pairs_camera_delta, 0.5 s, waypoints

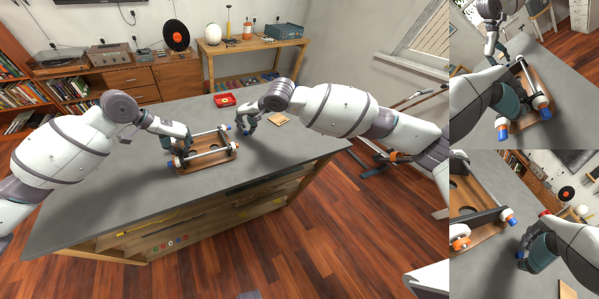R 104 -100 718, 8 60 80, -65 -57 50, 30, tips 22 33 153, 34 84 154, 9 83 154. L -174 9 595, 0 65 76, -94 27 -23, 5, tips 22 -44 153, 30 -70 155, 7 -71 154. Camera 519, 0 -65 -76

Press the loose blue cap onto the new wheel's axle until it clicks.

R: position x=+0 y=+11 z=+11 grip=-14 thumb thumb_x=+0 thumb_y=+8 thumb_z=+0 index index_x=+0 index_y=-8 index_z=+0 middle middle_x=+0 middle_y=-8 middle_z=+0 | L: position x=+0 y=+0 z=+0 rotation rx=-0.1 ry=-0.1 rz=+0.1 grip=-5 thumb thumb_x=+6 thumb_y=-39 thumb_z=-19 index index_x=-1 index_y=+27 index_z=-13 middle middle_x=+0 middle_y=+11 middle_z=-5
